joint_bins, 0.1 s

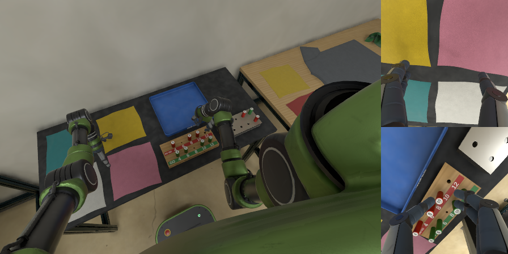R joints 18 0 100 33 -77 122, 504 -298 123, 1 -2 -100, -78 -62 0, 36, tips 0 -27 145, 12 26 147, -12 26 146. L joints 0 39 37 0 -116 0, 600 221 85, 0 0 -100, -100 0 0, 126, tips 0 75 145, 12 -74 147, -12 -74 147. Torso joints 816. Base. Camera 95 -29 945, 45 -22 -86, -43 -90 0

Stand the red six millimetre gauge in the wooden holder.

138 133 122 131 123 120 73 128 128 128 128 128 128 128 128 128 128 128 128 128 128 128 255 128 128 128 128 128 128 128 128 128 128 128 128 128
